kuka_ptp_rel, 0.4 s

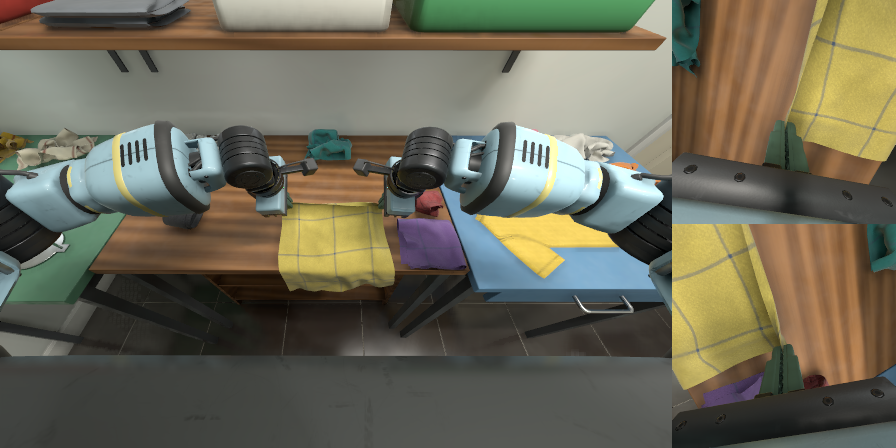R joints 108 35 -86 108 61 -78 -14, 554 -115 859, 38 10 -92, 93 -4 38, 2. L joints 108 35 -86 108 61 -78 -15, 554 118 861, 38 -9 -92, -93 -4 -37, 2. Torso joints 379. Base. Head 0 54. Camera 197 0 1271, 58 0 -81, 0 -100 0

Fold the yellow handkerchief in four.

R: PTP_REL {A1 0.07, A2 -2.63, A3 0.71, A4 -8.23, A5 -1.37, A6 3.02, A7 -4.71}
R: GRIP(0.0)
L: PTP_REL {A1 0.10, A2 -2.91, A3 0.66, A4 -8.50, A5 -1.41, A6 2.91, A7 -4.71}
L: GRIP(0.0)
